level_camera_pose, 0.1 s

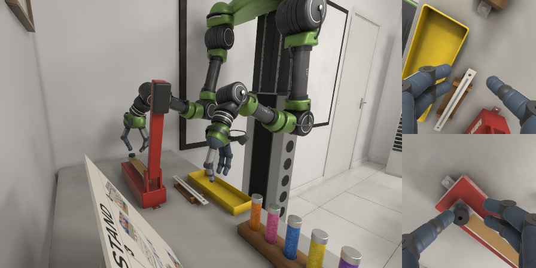R -269 255 797, 1 100 0, 99 -1 -13, 36, tips 0 -27 145, 12 26 146, -12 26 146. L 55 248 544, 0 100 0, -56 0 -83, 42, tips 0 30 146, 12 -29 147, -12 -29 147. Base. Camera 1176, 1 23 97, 100 -2 0
R433564449501600500599499487036t500500500i500500500m500500500 L514562386500600500444500417042t500500500i500500500m500500500 B500500500

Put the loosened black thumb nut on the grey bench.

R429564447500600500595500467036 L514562386501600500444501417043i500499500m500499500
